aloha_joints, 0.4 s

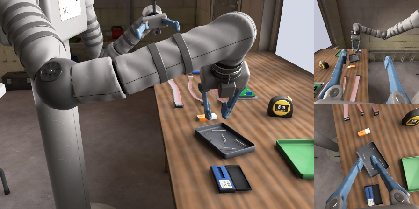R joints 44 42 -28 81 -141 122 -117, 573 -288 99, -1 50 -87, 99 11 5, 26. L joints 1 17 3 132 -112 91 -83, 385 62 248, 18 -98 -7, -97 -16 -17, 124. Camera 493 -975 415, -10 91 -40, 99 10 -1
[0.014, 0.299, 0.056, 2.302, -1.956, 1.586, -1.440, 1.00, 0.773, 0.726, -0.493, 1.422, -2.463, 2.135, -2.047, 0.21]

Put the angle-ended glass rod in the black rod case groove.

[0.013, 0.299, 0.057, 2.303, -1.955, 1.587, -1.441, 1.00, 0.895, 0.621, -0.704, 1.192, -2.464, 2.064, -2.145, 0.21]
